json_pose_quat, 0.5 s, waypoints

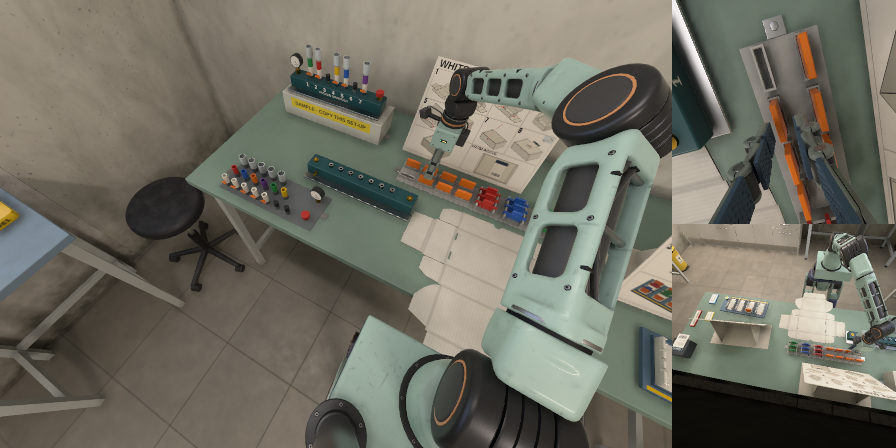R 629 179 71, -1 0 -100, 100 -2 -1, 24. Base. Camera -21 167 701, 45 25 -86, 48 -88 0
{"arm": {"position": [0.629, 0.179, 0.071], "rotation": [0.002, -0.714, -0.701, 0.005], "gripper": 0.024}, "base": [0.000, 0.000, 0.000]}

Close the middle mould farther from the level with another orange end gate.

{"arm": {"position": [0.622, 0.180, 0.050], "rotation": [0.001, -0.711, -0.703, 0.005]}}
